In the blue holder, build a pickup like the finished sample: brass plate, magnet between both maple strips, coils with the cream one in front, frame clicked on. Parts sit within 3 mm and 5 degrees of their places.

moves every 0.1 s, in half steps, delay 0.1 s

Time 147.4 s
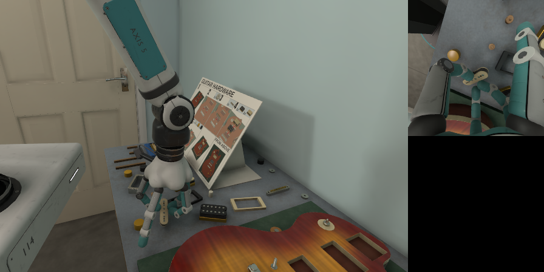C523 R481597363493600500600507502016t500480633i602467638m506509633r490514632l398467638e438450334

R500498502500508498500
R498500504500514496500
R496502506500518494500
R495506508501522492500
R495510508501522492500
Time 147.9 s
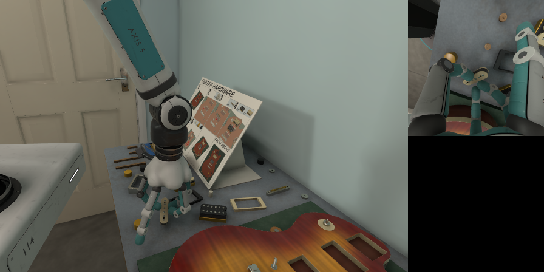C523 R481598365496600500600504492016t500480633i602467638m506509633r490514632l398467638e437449335

R496512506500516496500
R498512504500510498500
R500512502500504498500
R498510500
R498510498
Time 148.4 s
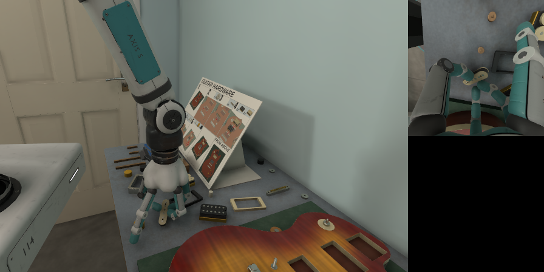C523 R481601367500600500598500479016t500480633i602467638m506509633r490514632l398467638e439450337

R500510498
R500510498
R498508498
R498508498
R498506498t500502498m500497498
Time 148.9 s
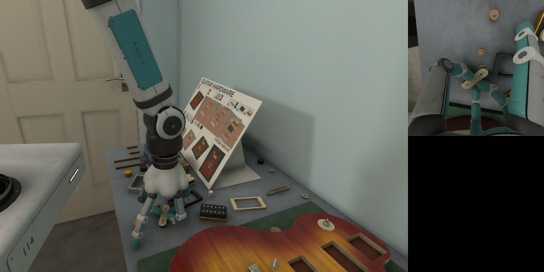C523 R481604367500600500598500479016t500480633i602467638m506509633r490514632l398467638e441452339

hold
hold
R498500498t500502499m500498499
Rt500501500m500499500
Rt500499500m500501500
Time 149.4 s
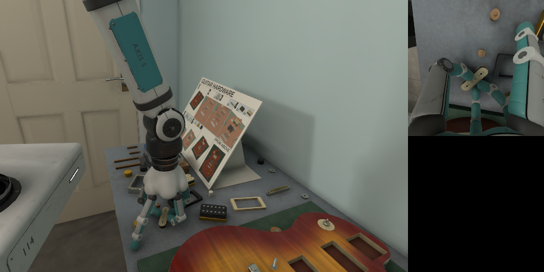C523 R480605367500600500598500479016t500480632i602467638m506509633r490514632l398467638e442452339

Rr499501500
Rt500498500m501501500
Rt500497500i503499498m503504500r498503500l497499498
Rt500494500i507498495m507509500r496506501l493498495
Rt500496500i508498493m507509500r497505501l493498495
Rt500499500i507498494r498503501l493498495
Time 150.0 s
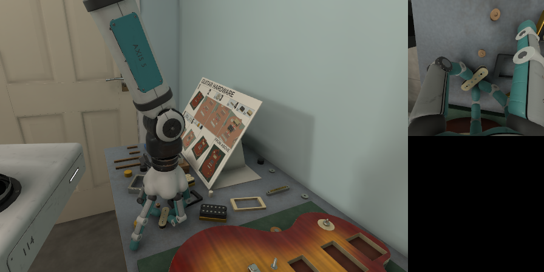C523 R480605367500600500598500479024t500476633i605466636m508513633r488516632l396466636e442452339

Rt500502500l495498496
Rl496499497
Ri504499496
hold
Ri504499496
Ri502499498
hold
Ri504499496
Ri504499496
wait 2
R498498498500494500500
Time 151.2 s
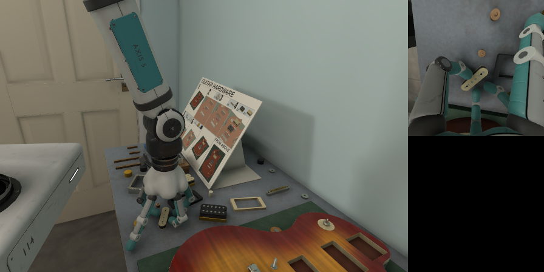C523 R480605367500600500598500479031t500476633i610464631m513519633r486519633l387463629e442452339

R498498498500486500500
R496500498500478500500
R494500498500474500500
R496500496500482500500
R498500498500492500500
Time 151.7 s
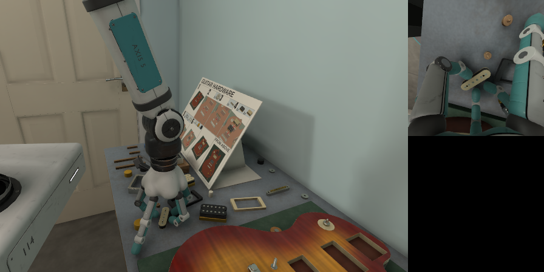C523 R480605366500600500600500496031t500476633i610464631m514519633r486519633l387463629e442452340

hold
hold
Rt500502500i502499498m499498500r501498500
Rt500505500m497495500r503496500
Rr503496500
Rt500505500m497495499r503496500
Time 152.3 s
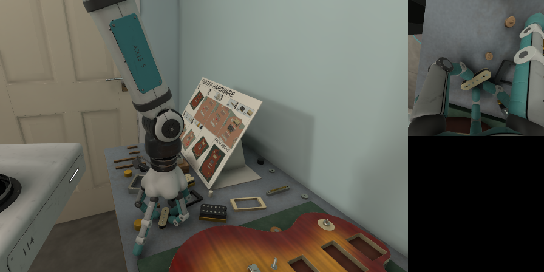C523 R480606366500600500600500497026t500479633i611464631m512517633r488517633l387463629e442452340

Rt500504500i502499498m496495499r503496500
Rt500505500m497496500r503496500
Rt500499500m499500500r503496500
Rt500501499m499499499r501499499
Rt500502498i499501501m499497498r501498498l502501502
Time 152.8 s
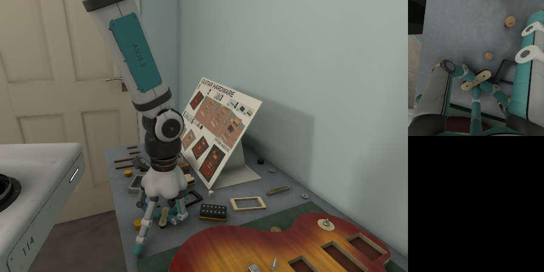C523 R480605366500600500600500497017t500482633i612463630m509513633r491513634l387463629e442452340

Ri497501503m499498498r500499498l504501503
Rt500503499i496501503l505501504
Ri497501502l504501504
Rr500498499l506502505
R498498498i495502503m500497499
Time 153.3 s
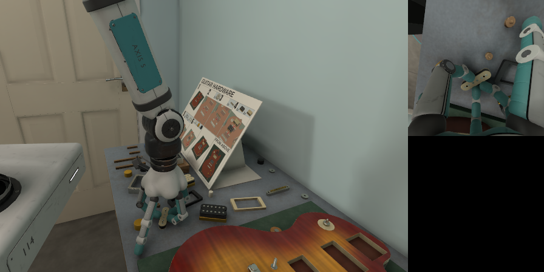C523 R480606366500600500600500497016t500483632i607465634m508513633r491513633l392465634e442452340

R498494498i495502504l503501502
R498488498
R500478498l501501501
R500470498
R498468498
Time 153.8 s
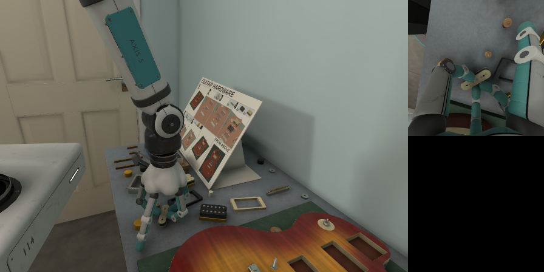C523 R480602366500600500600500497016t500483633i602467638m509513633r491513633l397467637e440451338

R498470498
R498480498
R500490498
hold
hold
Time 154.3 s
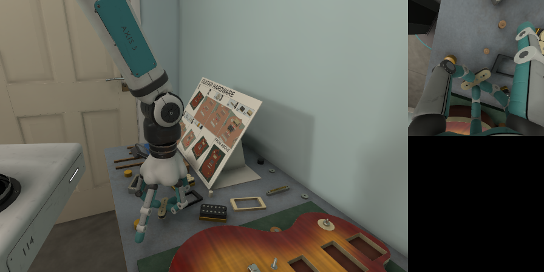C523 R480597366500600500600500497016t500483633i602467638m509513633r491513633l397467638e435449335

hold
R498486504500498500500
R495472512
R491460533500496500500
R483458557500494500500
R477470584500492500500
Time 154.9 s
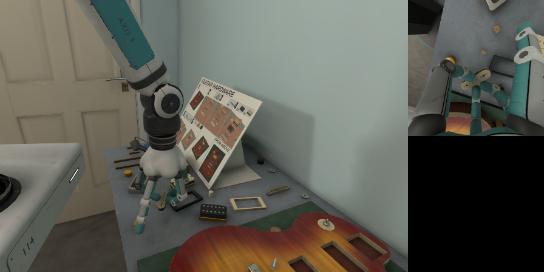C523 R479592370500600500600500499016t500483633i602467638m509513633r491513633l397467638e431448333

R473488604500488500500
R471498614500484500500
R471500616502482500500
R470498618502478502500
R470498618502476502500
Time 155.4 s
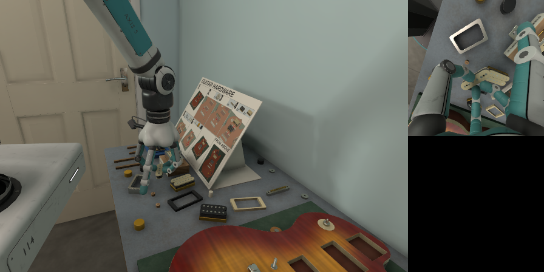C523 R472589398501600499599499511016t500483633i602467638m509512633r491513633l397467638e431450343

R468500618502476500500
R468500618502476500500
R468498620502478500500
R470498618502480500500
R471500614502484500500
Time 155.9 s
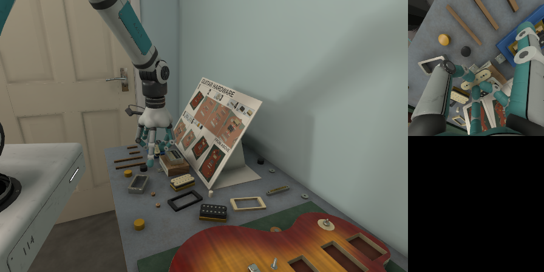C523 R464589430500600499595500532016t500483633i602467638m509512633r491513633l397467638e432458361

R473500606502488500500
R477508584502490500500
R483518561
R491526535502496500500
R497528516
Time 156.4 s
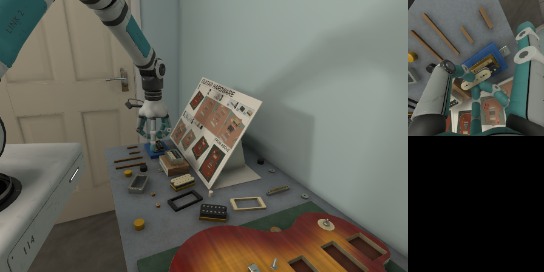C523 R457591456501600499591500542016t500483633i602467638m509512633r491513633l397467638e432468377

R498520502
R498508498t500503498r499499500
hold
hold
hold
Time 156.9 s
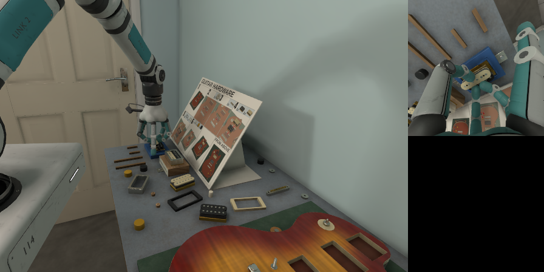C523 R457596458500600500590500543016t500483633i602467638m509513633r491513633l397467638e432471380

R500498498500500504500
R500502498500500506500
R500504498
R500506498
R500506498
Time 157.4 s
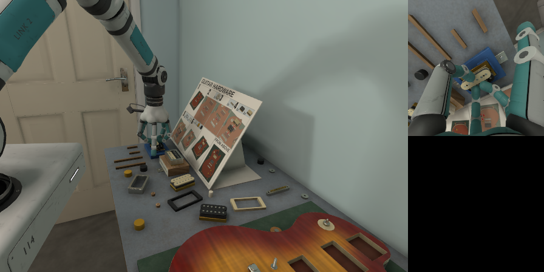C523 R457596458498600499590502543016t500484633i602467638m509513633r490513633l397467638e433472380

R498506498
R498504498
R498502498
hold
hold
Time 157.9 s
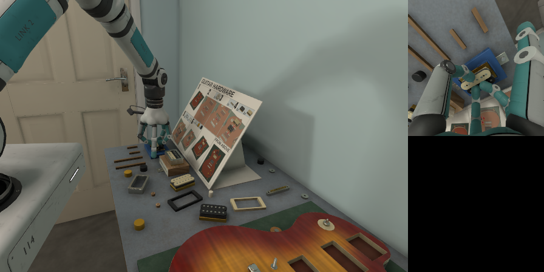C523 R457598458498600499590502543016t500484633i602467638m509513633r490513633l397467638e433473381

hold
Rt500501499m500499499
Rt500499500m500499500r500499500
Rm500501500r500501500
Rt500499500m501501500r499501500
Rt500499500m501502500r499502500
Rt500497500i502499498m503503500r498503500l498499498
